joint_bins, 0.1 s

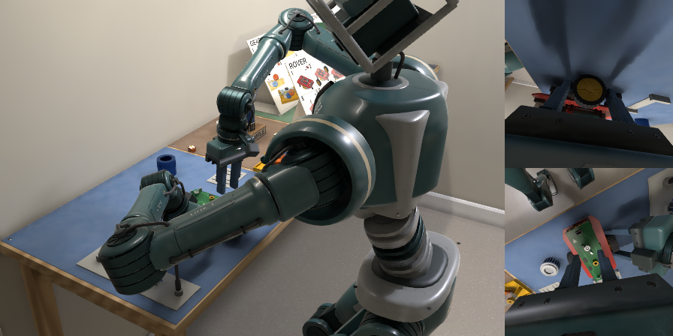R joints 111 9 -108 110 -80 67 -71, 353 36 138, 8 5 -100, 20 98 6, 31. L joints 63 52 -82 112 -90 56 143, 400 103 34, 0 -54 -84, 100 0 -1, 66. Torso joints 368. Base. Camera -257 911 745, 47 -75 -47, -85 -52 0

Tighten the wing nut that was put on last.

124 127 130 124 130 133 95 73 128 128 128 128 128 128 128 152 128 128 128 128
